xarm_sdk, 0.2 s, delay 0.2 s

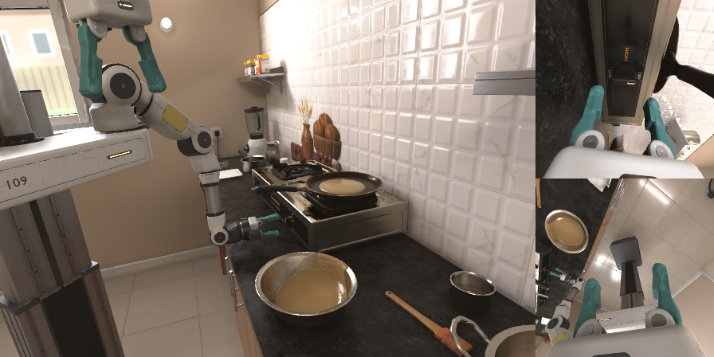R 454 -87 554, 0 0 -100, 0 -100 0, 72. L 307 501 71, 74 67 -2, 14 -13 98, 56. Camera 772 -334 543, -47 83 -30, 88 47 -8
right.set_servo_cartesian([454.1, -86.7, 554.2, 179.9, 0.1, 0.0])
right.set_gripper_position(850)
left.set_servo_cartesian([307.3, 500.7, 70.8, 91.2, -11.2, 131.7])
left.set_gripper_position(663)

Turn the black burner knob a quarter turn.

right.set_servo_cartesian([454.2, -86.7, 554.1, 180.0, 0.0, 0.0])
left.set_servo_cartesian([301.5, 506.8, 66.1, 89.9, -9.4, 136.7])
